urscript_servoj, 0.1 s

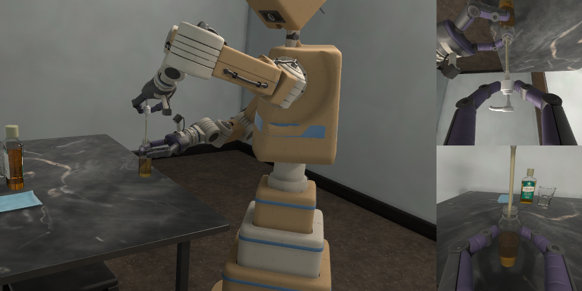R joints 36 6 -74 98 13 -32 119, 422 155 71, 61 77 -18, 79 -62 0, 29, tips 0 -23 145, 0 23 146. L joints 124 59 -104 136 -45 -9 33, 422 162 204, 53 -55 -64, 72 69 0, 17, tips 0 15 146, 0 -19 146. Torso joints 365. Camera -30 1351 460, 19 -95 -27, -98 -21 6
servoj([0.6250, 0.0990, -1.2989, 1.7174, 0.2223, -0.5500, 2.0760]) # right
rq_move(195) # right
set_thumb([0.000, -0.023, 0.145]) # right
set_index([0.000, 0.023, 0.146]) # right
servoj([2.1594, 1.0372, -1.8203, 2.3798, -0.7781, -0.1551, 0.5805]) # left
rq_move(220) # left
set_thumb([0.000, 0.015, 0.146]) # left
set_index([0.000, -0.019, 0.146]) # left
set_torso([0.365])

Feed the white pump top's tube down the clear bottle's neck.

servoj([0.6247, 0.0992, -1.3000, 1.7140, 0.2217, -0.5507, 2.0752]) # right
rq_move(226) # right
set_thumb([0.000, 0.002, 0.135]) # right
set_index([0.000, -0.015, 0.127]) # right
servoj([2.0536, 1.0532, -1.8713, 2.3872, -0.6977, -0.2566, 0.4774]) # left
rq_move(250) # left
set_thumb([0.000, -0.001, 0.139]) # left
set_index([0.000, 0.004, 0.136]) # left
